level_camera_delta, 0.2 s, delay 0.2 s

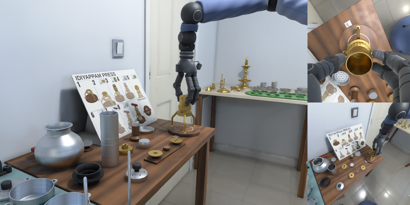R 141 201 1021, 0 100 0, 47 0 -88, 53, tips 0 -38 176, 15 37 178, -15 37 178. Base. Camera 355, 0 21 98, 100 -1 0

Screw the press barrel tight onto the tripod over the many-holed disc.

R499500499500411501501t500500500i500499500m500500500 B500500500
